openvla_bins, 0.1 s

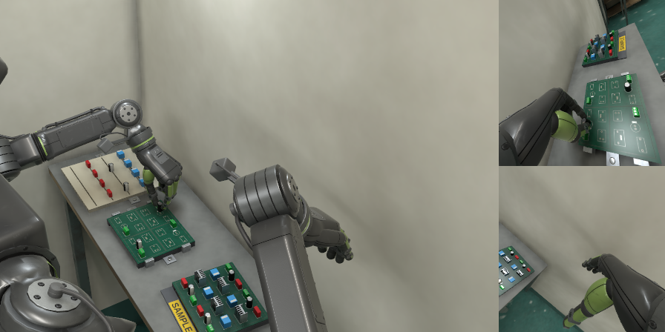R 75 148 873, -6 80 59, 73 -37 57, 96, tips 15 -12 123, 21 106 124, 4 106 125, -13 107 122, -28 104 102. L -209 87 1373, -10 84 54, -89 -31 32, 1, tips 15 -36 124, 16 -58 126, 7 -45 63, -10 -42 56, -22 -41 51. Base. Camera 940, 6 -80 -59

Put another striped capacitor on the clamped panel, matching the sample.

128 128 128 128 128 128 255 128 128 128 128 128 128 128 128 128 128 128 128 128 128 128 128 128 129 128 130 129 0 128 128 128 128 128 128 128 128 128 128 128 128 128 128 128 128 128 128
